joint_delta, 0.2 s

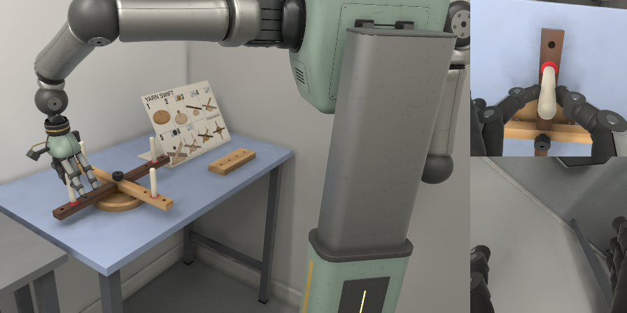R joints -15 2 -2 122 6 -107 -93, 366 -237 904, 1 0 -100, 0 100 0, 126, tips 0 -75 145, 23 74 147, 0 74 147, -23 74 147. L joints 82 107 -112 83 -59 11 -68, 209 709 956, 5 -7 -100, 70 71 -1, 10, tips 0 14 144, 23 -89 140, 0 -14 145, -23 -79 145. Torso joints 888. Base. Camera -853 467 1477, 90 -19 -39, -18 -98 5

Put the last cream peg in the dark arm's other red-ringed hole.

R501501498500500499502500 L499492485495516503504490t500476487i500500500m500538476r500500500
